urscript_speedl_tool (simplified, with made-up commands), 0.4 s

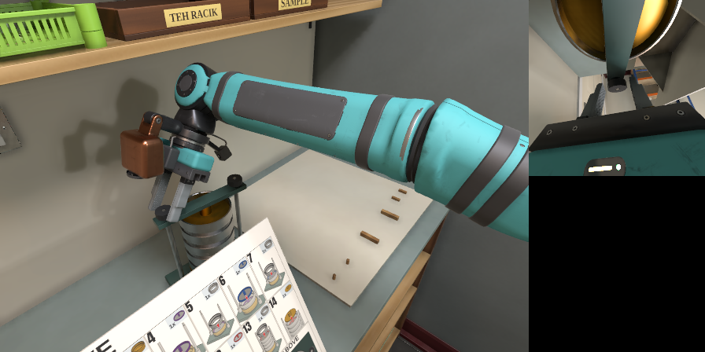R -194 355 427, -37 79 -48, 80 0 -60, 44. Base. Camera 1407, -2 56 83, 100 3 0

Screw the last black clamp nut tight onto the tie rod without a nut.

speedl(in_tool([-0.002, 0.000, -0.001, -0.34, 0.01, -0.44]), a=5)
rq_move(153)
set_base([0.000, 0.000, 0.000])
